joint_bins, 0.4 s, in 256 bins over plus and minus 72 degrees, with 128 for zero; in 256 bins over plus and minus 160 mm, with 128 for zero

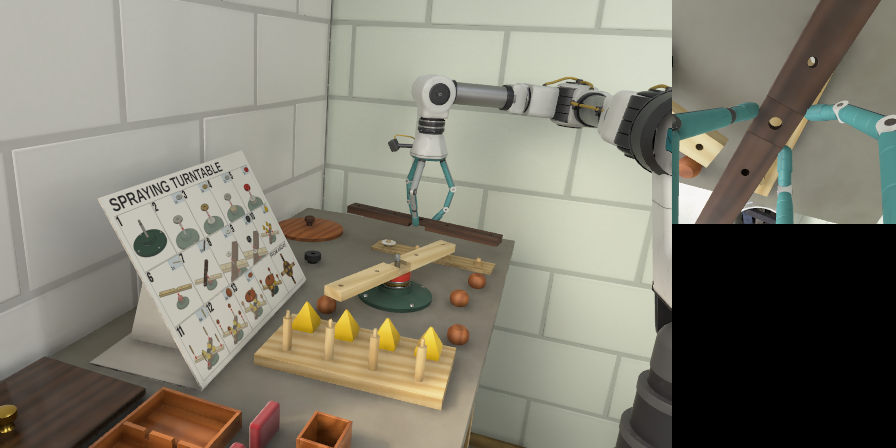R joints 104 88 -96 106 -90 93 -50, 423 -453 901, 0 -1 -100, -38 -93 1, 48, tips 0 -33 199, 24 15 199, -24 15 199. Torso joints 287. Base. Camera 425 805 1270, 15 -94 -30, -98 -18 5

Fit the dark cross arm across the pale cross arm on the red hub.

132 110 125 136 133 126 161 48 128 128 128 128 128 128 128 128 128 128 128 128 128
